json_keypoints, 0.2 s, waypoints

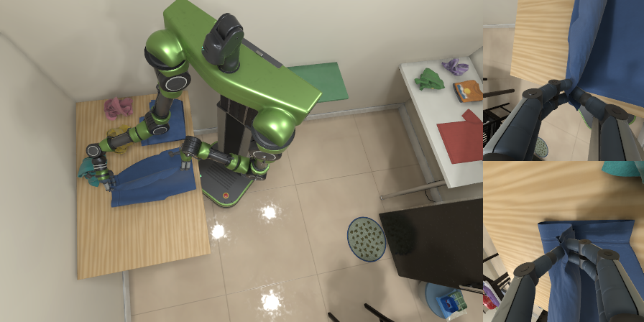R 589 -345 82, 29 33 -90, -60 -67 -44, 0, tips 0 -5 145, 12 12 146, -12 12 146. L 281 -73 221, 49 14 -86, -53 -73 -42, 0, tips 0 18 143, 12 4 145, -12 4 143. Base. Camera 444 284 1524, -28 -10 -95, -60 80 9
{"right": {"points": [554.1, -384.0, 189.4, 595.1, -337.9, 85.9, 582.9, -351.4, 77.1], "thumb": [0.0, -5.2, 145.3], "index": [11.5, 11.7, 145.7], "middle": [-11.5, 12.4, 146.0]}, "left": {"points": [222.3, -89.8, 324.4, 275.7, -79.9, 216.9, 286.3, -65.2, 225.4], "thumb": [0.0, 18.2, 142.6], "index": [11.5, 4.4, 144.6], "middle": [-11.5, 4.1, 143.3]}, "base": [0.0, 0.0, 0.000]}

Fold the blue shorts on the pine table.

{"right": {"points": [549.2, -390.4, 184.6, 592.0, -342.7, 82.6, 580.0, -355.8, 73.4], "thumb": [0.0, 26.3, 123.5], "index": [11.5, -12.2, 133.8], "middle": [-11.5, -12.7, 134.0]}, "left": {"points": [206.0, -108.3, 309.1, 259.1, -98.4, 201.5, 269.8, -83.7, 210.0], "thumb": [0.0, -6.1, 130.8], "index": [11.5, 24.1, 132.0], "middle": [-11.5, 20.3, 133.2]}, "base": [0.2, 0.2, 0.000]}
